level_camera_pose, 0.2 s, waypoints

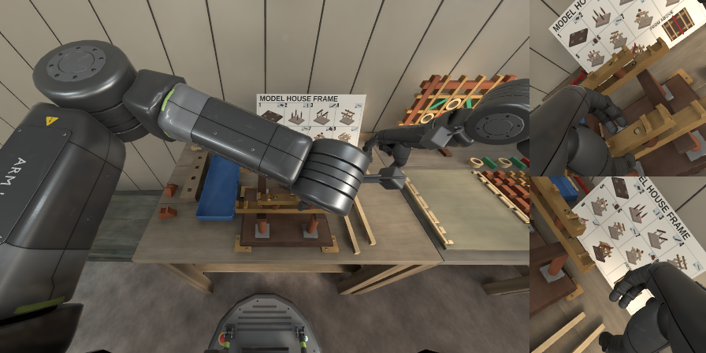R 289 326 322, 0 100 -1, -42 0 91, 38, tips 15 20 125, 24 74 125, 6 73 126, -10 40 66, -21 39 59. L 81 350 240, -2 100 1, 3 1 -100, 33, tips 15 -22 124, 24 -71 126, 7 -70 126, -10 -42 59, -22 -40 53. Base. Head 0 45. Camera 1348, 0 75 66, 100 0 0
R572582331500600499458500591038t500500500i500500500m500500500r500500500l500500500 L520587310498600501503501400033t500500500i500500500m500500500r500500500l500500500 B500500500 E500500

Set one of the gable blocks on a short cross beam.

Ri500499500m500499500 Lt500499500i499500500m500499500r500502506l501501503 E500499
